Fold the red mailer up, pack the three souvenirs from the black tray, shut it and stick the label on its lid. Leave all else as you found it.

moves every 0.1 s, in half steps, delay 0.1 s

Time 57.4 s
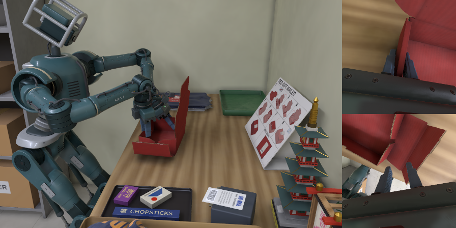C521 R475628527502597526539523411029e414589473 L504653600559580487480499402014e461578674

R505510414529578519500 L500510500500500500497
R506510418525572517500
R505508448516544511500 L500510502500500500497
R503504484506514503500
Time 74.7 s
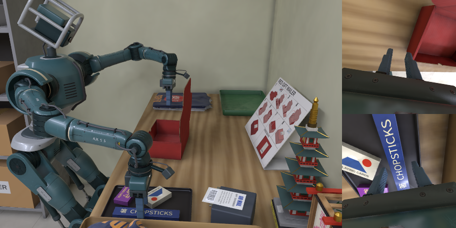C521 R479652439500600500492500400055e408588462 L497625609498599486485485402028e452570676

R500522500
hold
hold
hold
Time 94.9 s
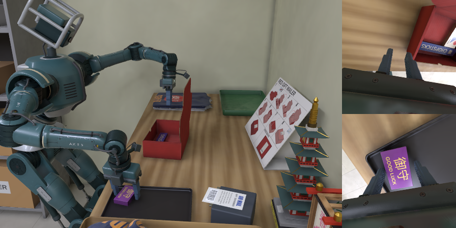C521 R464655464506598520595500470064e386591452 L497625609498599486485485402028e452570676

R500500500500500500497
hold
R500500500500500500497
hold
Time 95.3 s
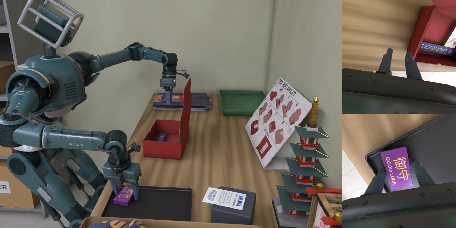C521 R464655464506598520595500470058e386591452 L497625609498599486485485402028e452570676

R500500500500500500497
hold
R500500500500500500497
hold
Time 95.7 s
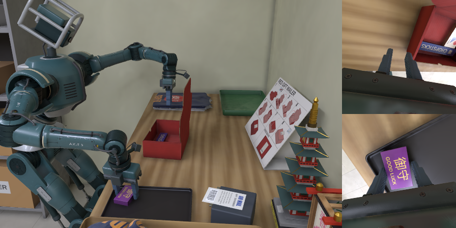C521 R464655464506598520595500470052e386591452 L497625609498599486485485402028e452570676

R500500500500500500497
hold
R500500500500500500497
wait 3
R502456500
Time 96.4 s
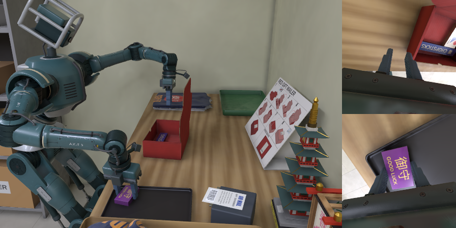C521 R464655464506598520595500470049e386591452 L497625609498599486485485402028e452570676

R502412500e494474497
R500394500e496468497
R498404500e500474498
R500438500e502484502
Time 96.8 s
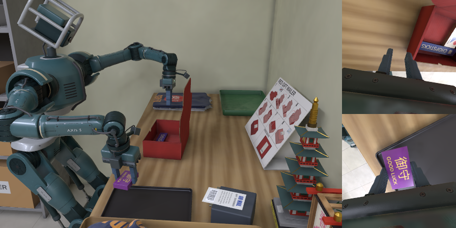C521 R464638464507598520595500470049e385586452 L497625609498599486485485402028e452570676

hold
hold
hold
hold
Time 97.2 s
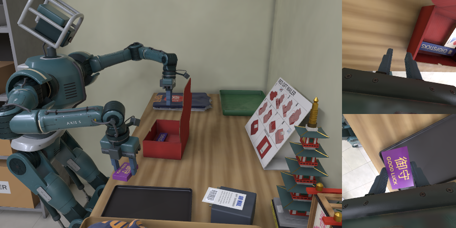C521 R464633464506598520595500470049e385584452 L497625609498599486485485402028e452570676

hold
R510496536500526500500
R521494575500554500500
R527492590500564500500
R525494588500564500500
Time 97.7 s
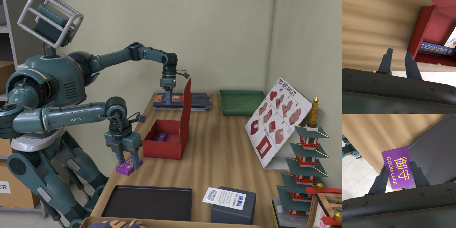C521 R467632474511598517585500447049e386584452 L497625609498599486485485402028e452570676

R524494585502564500500e532490512
R525492588502566500500
R526492586500566500500
R523494587500564500500
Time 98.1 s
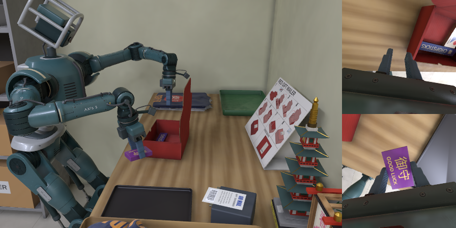C521 R472630492518598510551500414049e393583454 L497625609498599486485486402028e452570676

R525494590502558500500
R529494588502548500500
R536496594502538500500e578486552
R542498597500528500500e577488558
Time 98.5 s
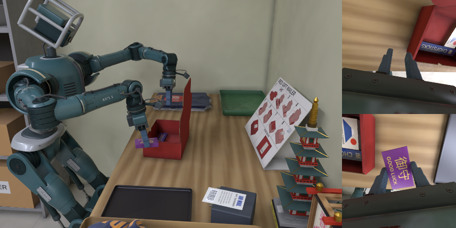C521 R478629512520598503514500401049e407582461 L497625609498599486485486402028e452570676

R545500601500522500500e581490571
R545502601502516498500e576494576
R545502599502514498500e569496581
R545500599500512500500e562496586
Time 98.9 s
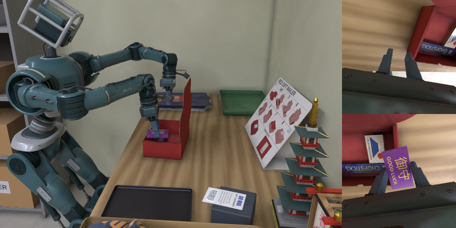C521 R488629533521598500499500400049e423579476 L497625609498599486485486402028e452570676

R547502602500512500500e558494596
R547500600500514498500
R545502599500514498500
R544506597500512500500
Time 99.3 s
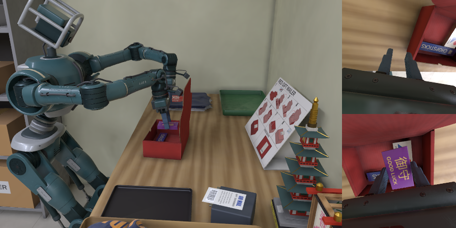C521 R498630555521598497489500401049e436578496 L497625609498599486485486402028e452570676

R537522578500510500500
R529540552500508498500
R518564524
R511580508
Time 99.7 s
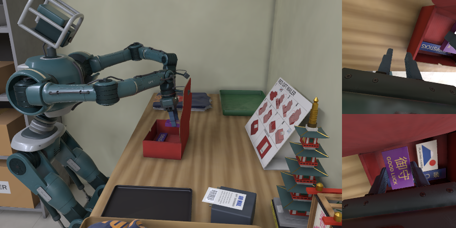C521 R505636570520598496482500402049e442581516 L497625609498599486485486402028e452570676

R506576499e501536506
R504564499e499526504
R502552500
R500542500
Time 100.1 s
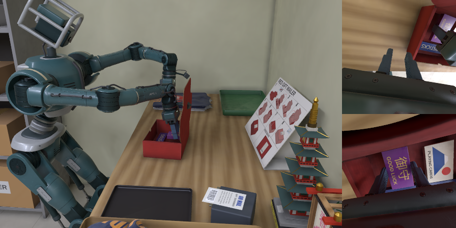C521 R506651570521598496482500402049e442589518 L497626609498599486485486402028e452570676

R500520498
R498508498
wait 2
R500500500500500500496
R500500500500500500509
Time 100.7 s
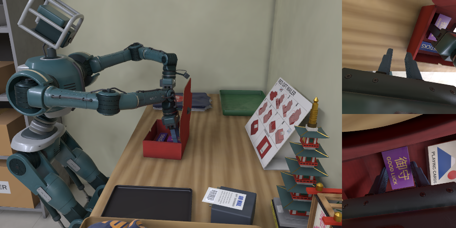C521 R506655570521598496482500402049e442592519 L497625609498599486485485402028e452571676

R500500500500502500511
hold
R500500500500500500500
hold
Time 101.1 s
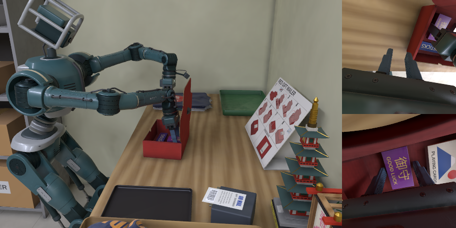C521 R506655570521598496481500402060e442592519 L497625609498599486485485402028e452571676

R500484500 L504490503498508500500
R500458500 L511472506496522497500
R500436500 L514458511495532495500
R500430502 L516452511495534495500
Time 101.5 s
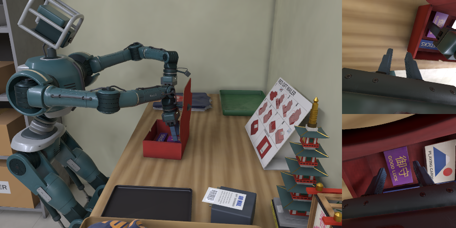C521 R506649570521598496481500402060e442590518 L498621610498599484474484405028e452570676

R500430500 L516454511495534495500e498484498
R500432500 L517454509495536495500
R496432489500494500497 L515452505493536493503
R487436471502486500500 L516452499489536492500
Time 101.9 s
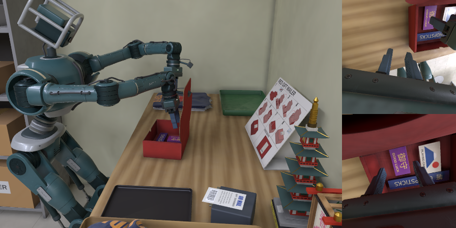C521 R506634570521598496482500402059e442583518 L502611612497598481450481416028e451567676

R475434447502474500495e483466426 L518448489485540491503
R461438424502462500500e473470402 L518444479482542489500
R455440411502456500495e459474389 L519442473478544486500
R452442406504454501500 L519442473476544486500
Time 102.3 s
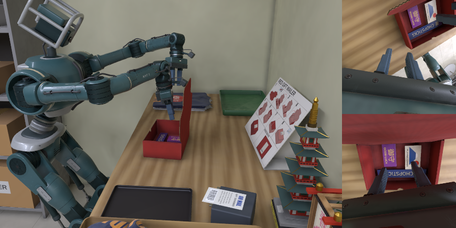C521 R499621557521598502504501400048e439576503 L506600609497595470426477437032e452566674

R454440407504452501495 L519444473476544486503
R457442407504452501500 L520446469476544486500
R471450414504450499497 L520452465478542486500
R491460423505446497500 L519464461478538484500
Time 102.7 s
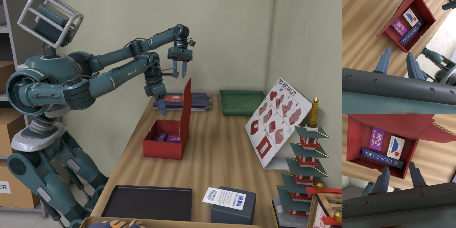C521 R490608537519597512538504408039e428573482 L510587603494589455408478469035e454565668

R513472435507442493500 L520478453477534482500
R536482445512438490500 L522488445477530482500
R551488452512436490497e508506510 L523494439477528480504e513506462
R557492455512436488500e524500527 L523500439478526478500e512508466
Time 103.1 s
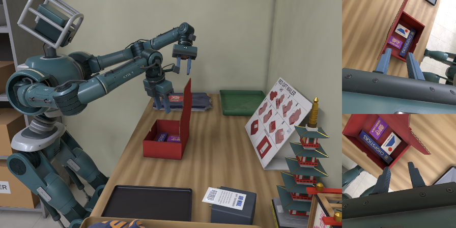C521 R494602524516595527574507433036e422575475 L514583592492581442401487496035e458566659

R554492461512440488500e530498538 L522500443479524480505
R549496466510446490500 L519500449481520482500
R542496469508454489500 L516500456484518485500
R528496479506466491500 L511500470488514490500
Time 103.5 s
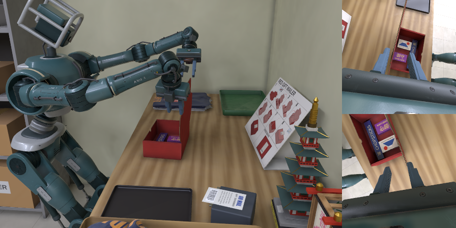C521 R505601516508591541595505471036e429575483 L518583580492573432401502514041e460568651

R514498490
hold
hold
R500498498500500500500
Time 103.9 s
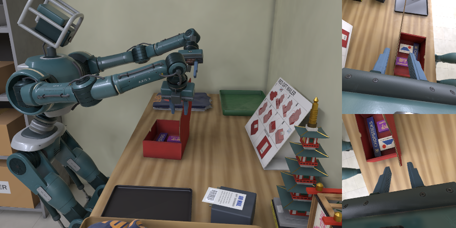C521 R508600514506590544598503481036e433573490 L519583577491570430402506519041e461569647

L500500500
hold
R500500502
hold
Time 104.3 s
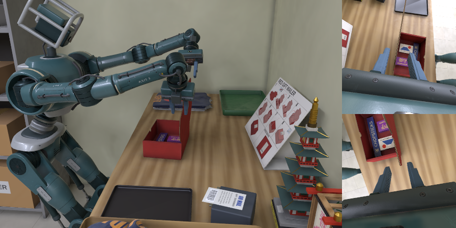C521 R508600514506590544598503482036e433573491 L519583577491571430402506518041e461569647

hold
L500498502
hold
hold
hold
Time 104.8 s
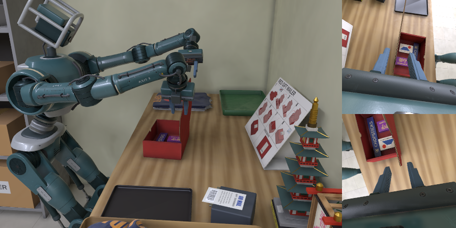C521 R508600514506590544598503482036e433573490 L519582577491571430402506518041e461569647

R503520509500500500492 L497518481500500500491
R503540519500500500486 L494536462500500500482
R504550523 L496546455
R504544521500500500478 L495542459500500500471
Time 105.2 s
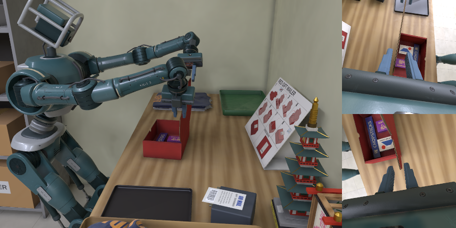C521 R508606516506590544598503482022e433575490 L519587572491571430402506518024e461571646

R502528513 L496526475
L499508492
R500500500
hold
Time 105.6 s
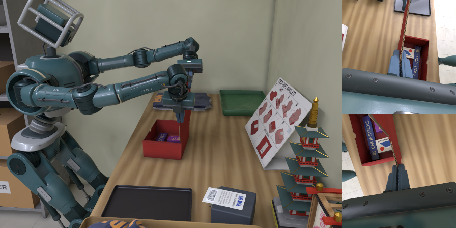C521 R509610519506590544598503481002e433579489 L518592568491571430402506518003e462574645

hold
L498500500499500496500
L496500501496500479500
L489502502493500460500e490512581
L487504504492500452500
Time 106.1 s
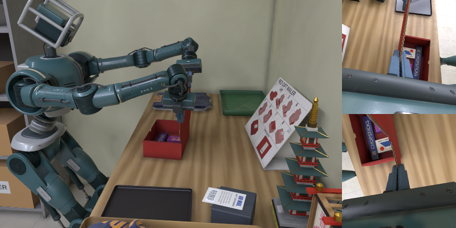C521 R509610518506590544598503482002e433579489 L518592568495570429402512518002e462575649

L487504504491500450500
L487506502491500450500
L489508504491500450500
L489510502491500450500
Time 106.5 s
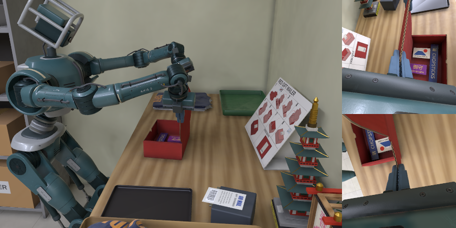C521 R509610519506590543598502481002e433579489 L515593569520562424413547516002e458579666

L491510503491500450500e477514551
L493512503493500450500e478514545
L493512503492498452500
L495514503493498450500
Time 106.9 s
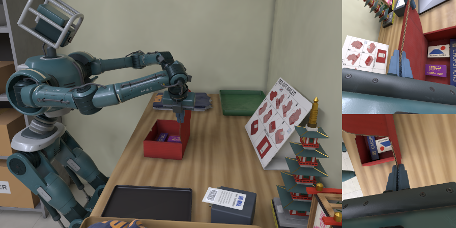C521 R509610519506590543598502481002e433579489 L512595569539546420436576512002e453583677

L495514503493498450500
L498514502492498452500
L500514502492498454500
L502508502495498471500
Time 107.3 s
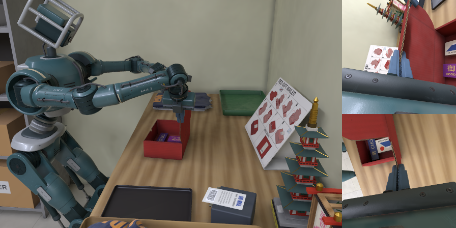C521 R509610519506590543598502481002e433579489 L510598569552523418468594506002e450592682

hold
L504500501500498498500
hold
hold
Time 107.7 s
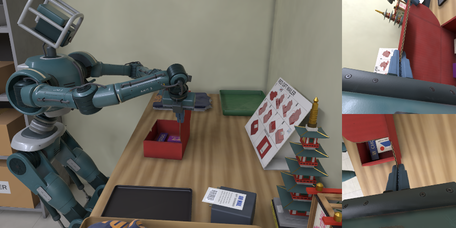C521 R509610519506590543598502481002e433579489 L510599569554515417480598504002e448598683

L506494499504498521510
L508488499508498544514
L508486499511498555500
L508488499511500555509
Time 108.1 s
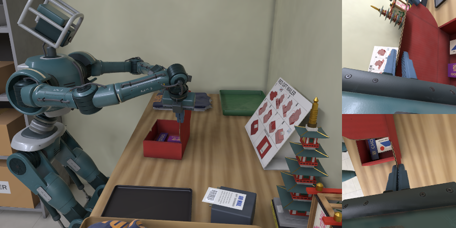C521 R509610519506590543598502482002e433579489 L511597569552525418465593506017e450589682

L508486501511500555500
L503480505509500554505
L496468522506500546500
L492462543506500536503
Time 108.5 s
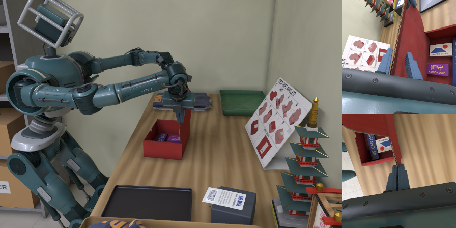C521 R509610519506590543598503481002e433579489 L513594570537550422431571513030e453578676

L497468564509500532500
L505484578513498533500
L519506589516496537500
L532526593521496542500
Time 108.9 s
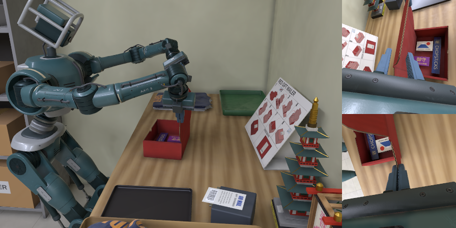C521 R509610519506590543598503481002e433579489 L512588582523563426415551516033e452574677

L539536590524496547500
L536538582527496545503e525480441
L533540544530496538500e529474414
L530542505536496529500
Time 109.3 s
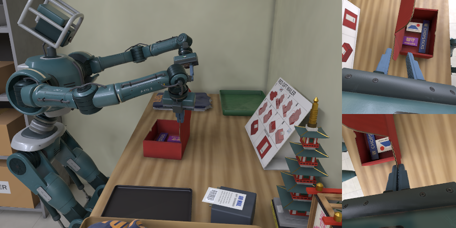C521 R509610519506590543598503481002e433579489 L520594602502578438403517519034e455572670

L520546477533498518496
L510550467523498508490
L501554470513498504500
L497552473506498501474
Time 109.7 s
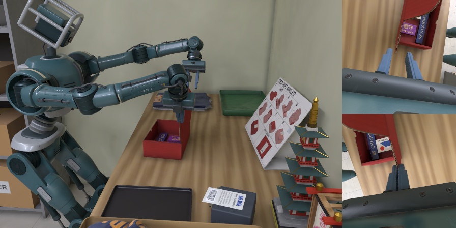C521 R509610519506590543598503481002e433579489 L524604599490589455402498519026e461570649

L497536481
hold
hold
hold
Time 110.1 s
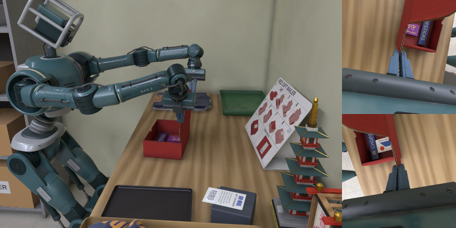C521 R509610519506590543598503482002e433579489 L524611596490590457402497518003e461573649

hold
R491500503500520498500 L492498501500482498500
R483500505498538498500e462512438 L484498501501464496500
R478500508499544496500e455508435 L475498502499456496500e476492587
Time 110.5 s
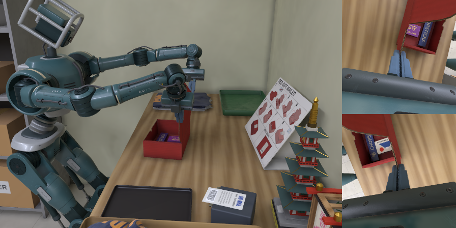C521 R508610519511590542596502472002e431580486 L523611596494590457400498509002e461573652

R478500508499546496500 L476500500499454496500e475486573
R478500510501546496500 L476500498497454495500e475488563
R478502512501546494500 L474502495497454493500e477484551
R477502514501544494500 L474500495497456493500e479484541
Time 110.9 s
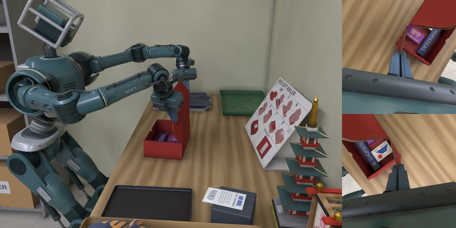C521 R503611521528589535581497442002e422582474 L517611596513589457403502476002e456571668

R477502514501544494500 L475502494495456493500e480488535
R479504517501546492500 L475502492495454493500e481482527
R481504517503544492500 L475504492495456493500
R483504517504544490500 L477504490493456493500
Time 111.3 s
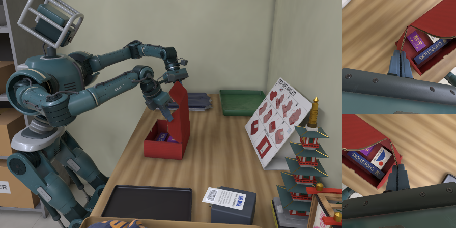C521 R498611524544587524557493418002e416581468 L512612595532587462417506445002e451568676

R483506517504544490500 L478506488492456490500
R482506519506544489500 L478506488492456490500
R484508520506542489500 L480508488492456490500
R486508520506542489500 L482508487489456492500
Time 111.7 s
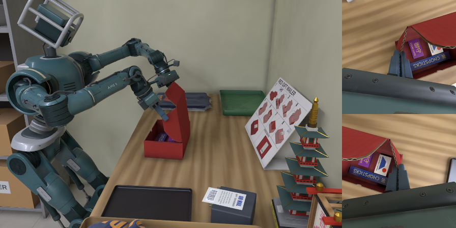C521 R495612527557582509527492404002e414581467 L507613592549582470439508421002e450564677

R488510520508542489500 L482508487487456492500
R488510520508542487500 L482508485488458490500e511490471
R488510520508542487500 L482510485486458489500e514492466
R490510521511542486500 L484510485486460489500
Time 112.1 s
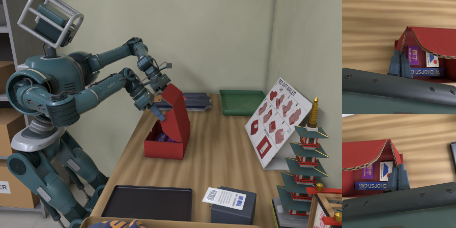C521 R492614532566575494495496400002e418582470 L503615590563576482468504405002e451563673

R491514519511538484500 L484512487486462487500
R485520514506524479500e514514513 L481520493487476479500
R478524508499510471500e500518500 L478524498489490472500e507512493
R475528506495502469500e495526495 L477528502492496466500e510522492
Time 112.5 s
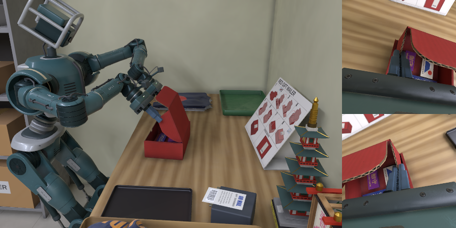C521 R489617535574565482473504404002e423585475 L499618587575565490490497401002e455564666

R477530504493500468500e494532497 L477530504494498466500
R481528503493500470500e496532497 L481528505495500469500
R486526502492498474500e498528502 L485526503497502473500
R488526500492498476500e498528502 L487526504496502475500
